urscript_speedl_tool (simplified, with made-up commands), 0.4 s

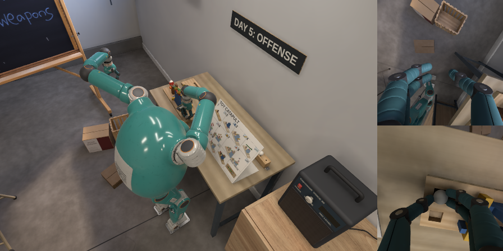R -18 1165 1122, 1 100 0, -66 0 75, 21, tips 0 -20 145, 12 18 146, -12 19 147. L -564 1038 1359, 0 100 0, 70 0 71, 32, tips 0 25 146, 12 -24 147, -12 -24 147. Base. Camera 1204, 0 75 66, 100 1 0

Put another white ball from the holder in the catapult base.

right: speedl(in_tool([0.000, 0.000, -0.009, 0.00, 0.00, 0.00]), a=5)
right: rq_move(202)
right: set_thumb([0.000, -0.016, 0.004])
right: set_index([0.000, 0.013, 0.002])
right: set_middle([0.000, 0.014, 0.003])
left: speedl(in_tool([0.000, 0.000, 0.000, 0.00, 0.00, 0.00]), a=5)
left: rq_move(192)
left: set_thumb([0.000, 0.000, 0.000])
left: set_index([0.000, 0.000, 0.000])
left: set_middle([0.000, 0.000, 0.000])
set_base([0.000, 0.000, 0.000])
